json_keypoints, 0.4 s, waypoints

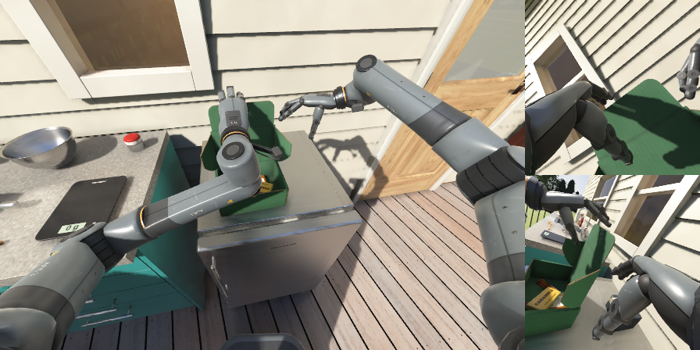R 686 -127 221, -2 44 -90, 39 83 40, 96, tips 16 -13 122, 29 105 124, 6 107 125, -18 107 121. L 630 60 286, 84 15 -53, -52 -9 -85, 96, tips 17 13 122, 29 -105 124, 6 -107 125, -18 -107 121. Base. Head -1 45. Camera 132 -2 541, 71 -1 -70, -2 -100 0
{"right": {"points": [688.1, -180.7, 328.4, 663.7, -175.6, 197.5, 708.5, -79.4, 244.2], "thumb": [16.5, -12.9, 121.8], "index": [28.9, 104.5, 124.0], "middle": [5.6, 106.9, 124.7], "ring": [-18.0, 106.8, 121.2]}, "left": {"points": [529.9, 42.5, 349.8, 600.0, 55.2, 237.1, 660.4, 65.6, 335.6], "thumb": [16.9, 12.7, 121.9], "index": [29.0, -105.0, 123.8], "middle": [5.6, -106.6, 124.7], "ring": [-18.0, -107.1, 121.3]}, "base": [0.0, 0.0, 0.000], "head": [-0.019, 0.779]}

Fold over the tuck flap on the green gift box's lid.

{"right": {"points": [689.3, -180.7, 327.2, 664.9, -175.7, 196.3, 709.7, -79.5, 243.0], "thumb": [16.6, -13.3, 121.9], "index": [29.5, 106.6, 123.7], "middle": [5.6, 107.1, 124.7], "ring": [-18.5, 107.3, 121.2]}, "left": {"points": [531.1, 42.1, 348.6, 601.1, 54.8, 235.9, 661.6, 65.1, 334.3], "thumb": [17.0, 12.7, 121.9], "index": [28.6, -106.5, 123.6], "middle": [5.6, -106.8, 124.7], "ring": [-18.4, -107.0, 121.4]}}
